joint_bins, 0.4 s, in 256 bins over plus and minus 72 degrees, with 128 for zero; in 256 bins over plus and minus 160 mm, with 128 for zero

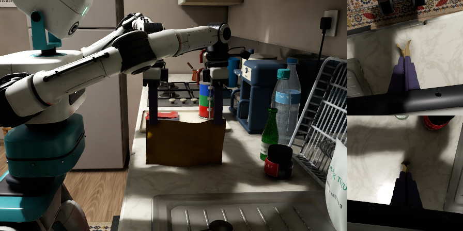R joints 113 3 -105 49 -66 93 48, 577 -41 149, 5 0 -100, -7 -100 0, 2. L joints 122 7 -98 91 122 -86 77, 377 -36 148, 0 0 -100, 7 100 0, 2. Torso joints 333. Base. Camera 389 -973 446, 5 96 -29, 100 -5 0

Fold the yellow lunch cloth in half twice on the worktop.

135 138 128 145 131 130 148 5 132 134 133 137 131 125 119 2 128 128 128 128
